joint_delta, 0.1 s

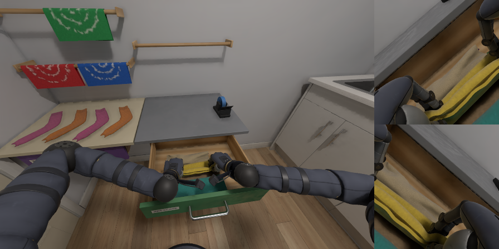R joints 65 54 -94 128 15 -59 78, 473 -126 713, 19 9 -98, 93 29 21, 3, tips 15 40 125, 25 57 126, 7 58 124, -10 43 56, -22 42 51. L joints 75 27 -108 127 16 -90 108, 445 34 714, 21 -5 -98, -98 4 -21, 4, tips 15 -37 125, 25 -56 127, 6 -56 126, -10 -43 56, -22 -42 51. Torso joints 533. Base. Head 0 39. Camera 136 -1 1256, 78 0 -63, 0 -100 0

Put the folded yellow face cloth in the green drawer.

R520495482496530495495497t501519492i497489496m500493497r500500500l501499500 L499503510496533512492496t501479492i496513495m499510496r500500500l500500500 B500500500
